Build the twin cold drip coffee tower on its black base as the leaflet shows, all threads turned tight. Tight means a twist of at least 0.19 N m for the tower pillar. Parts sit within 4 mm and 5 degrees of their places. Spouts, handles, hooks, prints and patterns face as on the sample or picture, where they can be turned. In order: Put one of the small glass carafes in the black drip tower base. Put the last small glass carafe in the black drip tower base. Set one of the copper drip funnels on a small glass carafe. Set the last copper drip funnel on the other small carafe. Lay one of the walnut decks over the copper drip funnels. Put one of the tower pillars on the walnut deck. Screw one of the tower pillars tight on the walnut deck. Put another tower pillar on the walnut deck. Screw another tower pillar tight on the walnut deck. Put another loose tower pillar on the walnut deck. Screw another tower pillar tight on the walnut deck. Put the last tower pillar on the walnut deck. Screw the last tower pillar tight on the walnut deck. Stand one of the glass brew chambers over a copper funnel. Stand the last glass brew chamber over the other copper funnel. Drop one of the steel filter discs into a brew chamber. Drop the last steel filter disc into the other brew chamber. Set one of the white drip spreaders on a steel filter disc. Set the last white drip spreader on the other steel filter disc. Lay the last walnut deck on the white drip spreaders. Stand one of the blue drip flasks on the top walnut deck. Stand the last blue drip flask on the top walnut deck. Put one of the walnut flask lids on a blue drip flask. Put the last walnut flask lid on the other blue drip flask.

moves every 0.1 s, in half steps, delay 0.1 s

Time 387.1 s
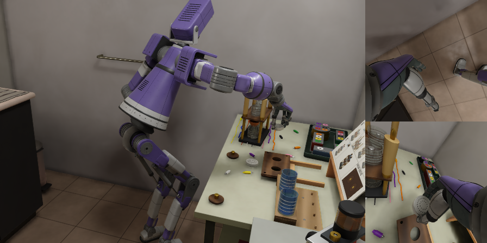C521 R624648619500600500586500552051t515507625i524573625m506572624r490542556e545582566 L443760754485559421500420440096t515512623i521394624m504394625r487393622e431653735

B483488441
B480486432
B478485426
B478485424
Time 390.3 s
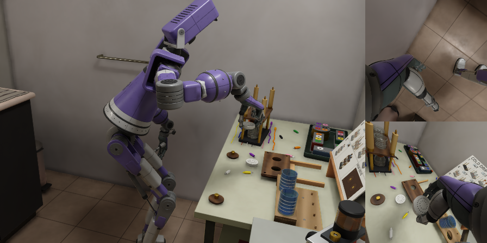C521 R581631581500600500595500531051t515507624i524573625m506572624r490543556e496587527 L472760744449560438471420447096t515512623i521394624m504394625r487393622e453653733

R536474604500480500500e613516528
R535474607502480499500e609508535
R535474607502480499500
R535476607500482500500
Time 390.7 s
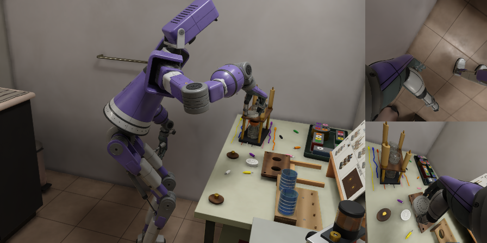C521 R587626600500600500591500542051t515507624i524573625m506572624r490543556e518591532 L472760744449560438471420447096t515512623i521394624m504394625r487393622e453653733

R534476605500482500500
R534476605500480500500
R534476603502480499500e586494572
R534474603501482498500e579486578
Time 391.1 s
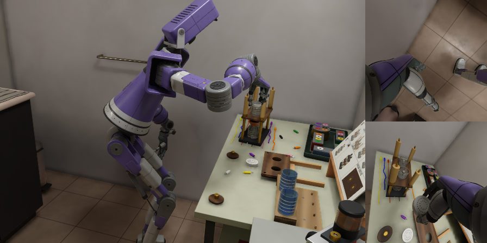C521 R595620625499600500583501556051t515507624i524573625m506572624r490543556e540592545 L472760744449560438471420447096t515512623i521394624m504394625r487393622e453653733

R534474605499482498500e574486584
R535474607499480498500e567484588
R535476607502480499500e560484592
R536476602502482499500t500518499e549484588
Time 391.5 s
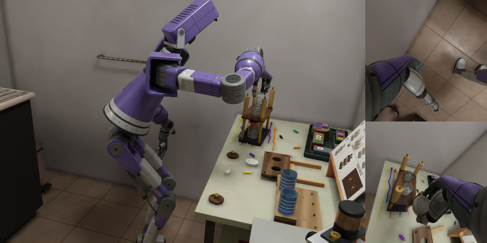C521 R603615647500600499574501567051t515507624i524573625m506572624r490543556e556589562 L472760745449560438471420447096t515512623i521394624m504394625r487393622e453653734

R533476601502482499500
R534474603501480498500
R535476607499480498500
R535478607499480498500
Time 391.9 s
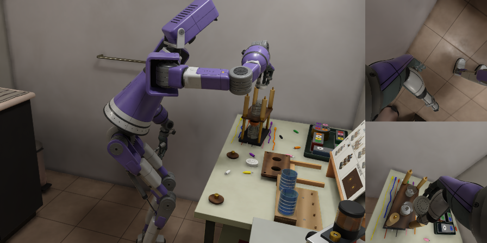C521 R610610668500600500564500577051t515507624i524573625m506572624r490543556e565586582 L472760744449560438471420447096t515512623i521394624m504394625r487393622e454653733

R535484607502482499500
R532510597502482499500
R529540585501484498500
R519574557501490498500e502528555
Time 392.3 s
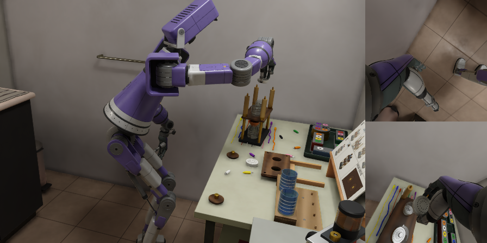C521 R617610689499600500553501585051t515507624i524573625m506572624r490543556e568583605 L472760744449560438471420447096t515512623i521394624m504394625r487393622e454653733

R512594528501496498500e500544515
R506596507e501550498
R502578501e500542494
R499556498500500500500
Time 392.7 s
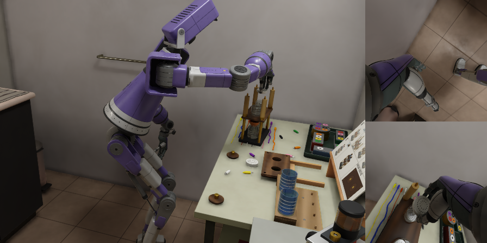C521 R619627695500600500551500586051t515507624i524573625m506572624r490543556e568591612 L472760744449560438471420447096t515512623i521394624m504394625r487393622e453653734

R499532498
R499516498
hold
hold
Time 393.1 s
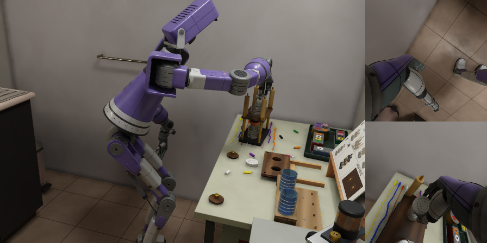C521 R619634695500600500550500586051t515507624i524573625m506572624r490543556e568596611 L472760744449560438471420447096t515512623i521394624m504394625r487393622e453653734

Rt502518499
hold
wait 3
R502498499
hold
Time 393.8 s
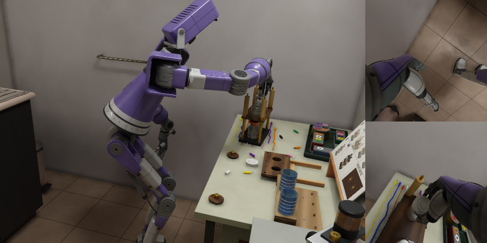C521 R619634695500600500550500586051t515507624i524573625m506572624r490543556e568596611 L472760744449560438471420447096t515512623i521394624m504394625r487393622e453653734

hold
hold
R501500498
R502504493
R502510493
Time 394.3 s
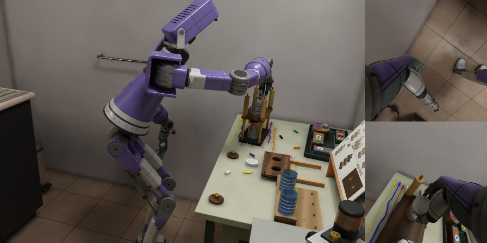C521 R619634695500600500550500586051t515507624i524573625m506572624r490543556e568596611 L472760744449560438471420447096t515512623i521394624m504394625r487393622e453653734

R499516498
R498516501
R500514500
R500512500
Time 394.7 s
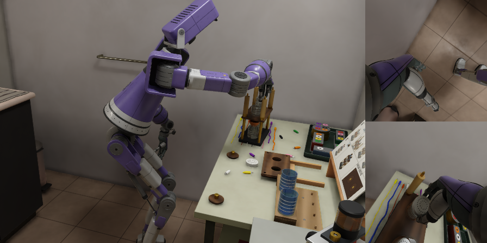C521 R619637694500600500550500586051t515507624i524573625m506572624r490543556e568597611 L472760744449560438471420447096t515512623i521394624m504394625r487393622e453653733

R500510500
R500506500
hold
R500500500
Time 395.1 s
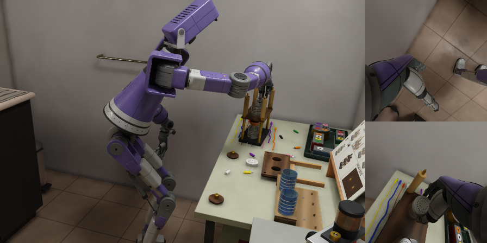C521 R619639694500600500550500586051t515507624i524573625m506572624r490543556e568599610 L472760744449560438471420447096t515512623i521394624m504394625r487393622e453653734

hold
Rt501514500i499492499m500494499
Rt500505500i500497499m500498499
Rt500499500i500501500m500501500
Rt500499500
Rt500499500i500502500m500502500
Rt500498500i500503500m500503500
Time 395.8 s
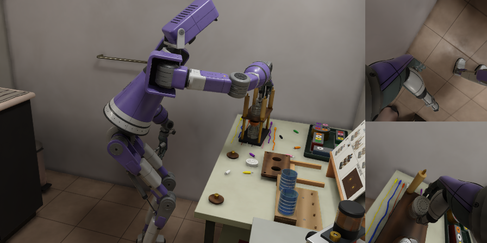C521 R619638694500600500550500586055t515504624i524574625m507573625r490543556e568599611 L472760744449560438471420447096t515512623i521394624m504394625r487393622e453653734

Rt500495500i500507500m500507500r500499502
Rt500492500i500515500m500516501r500499505
Rt500490500i500518500m500519501r500497506
Rt500495500m500514500r500498506
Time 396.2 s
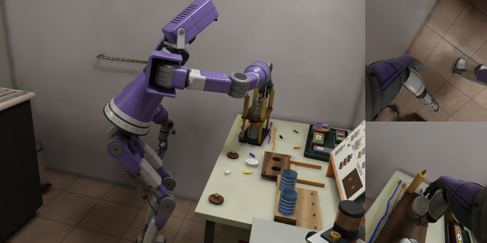C521 R619638694500600500550500586068t515499624i524583626m507582625r490542558e568599611 L472760744449560438471420447096t515512623i521394624m504394625r487393622e453653734

Rt501500500r500499505
Rt500504500i499501500
Rr500500502
hold
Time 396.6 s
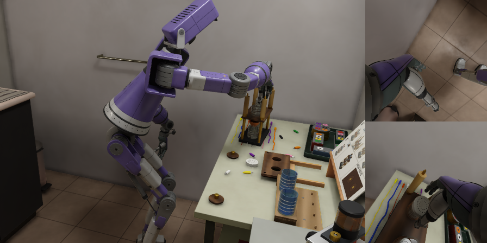C521 R619638694500600500550500586084t515497624i524596626m507596625r490540565e568599611 L472760744449560438471420447096t515512623i521394624m504394625r487393622e453653734

R500496500
R500488500
R500476500
R500456500
R500434500
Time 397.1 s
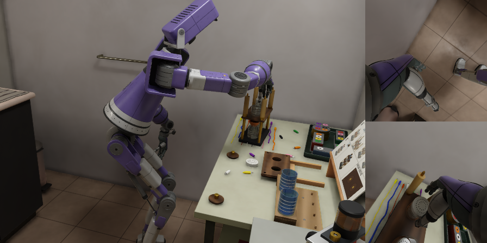C521 R619637694500600500551500586083t515498624i523595626m507596625r490540566e568597611 L472760744449560438471420447096t515512623i521394624m504394625r487393622e453653734

R495414491
R488404478e501448479
R476420450500502500500e499458442
R461448424
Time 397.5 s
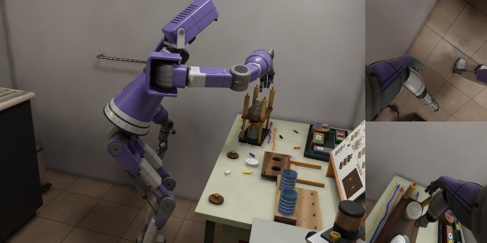C521 R618620692500600500551500586083t515498624i523595626m507596625r490540566e569589609 L472760745449559438471420447096t515512623i521394624m504394625r487393622e453653734

R454484407500504500500
R451508401
R448522398499504502500
R446524399499504502500
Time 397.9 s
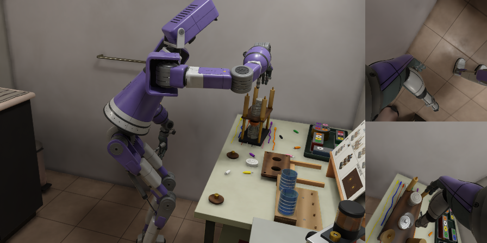C521 R609614675502600501552499585083t515497624i523595626m507596625r490540566e567588589 L472760744449559438471420447096t515512623i521394624m504394625r487393622e454653733

R450524398e459518395
R453526395501504502500e449518394
R459528395e442516402
R466528391499504502500
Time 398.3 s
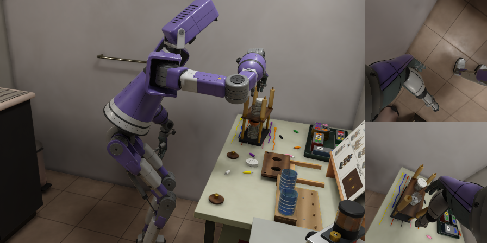C521 R599618654501600500555499584083t515497624i523595626m507596625r490540566e559592567 L472760744449559438471420447096t515512623i521394624m504394625r487393622e453653734

R475528391499504502500
R483528393499504502500
R491530391501504502500
R498532391500504500500
